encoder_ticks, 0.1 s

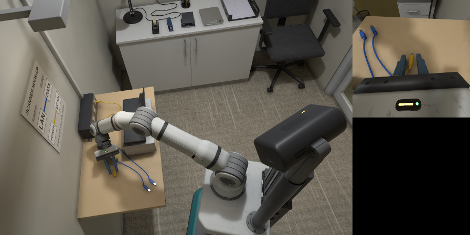R joints 11 62 70 37 91 32, 622 28 29, -43 69 -58, 85 53 0, 24. Torso joints 538. Base. Camera 125 447 1246, 17 -53 -83, -98 -21 -7
2172,2758,2846,2467,3085,2417,24,538,0,0,2048

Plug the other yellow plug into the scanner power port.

2171,2772,2843,2467,3075,2410,24,538,0,0,2048
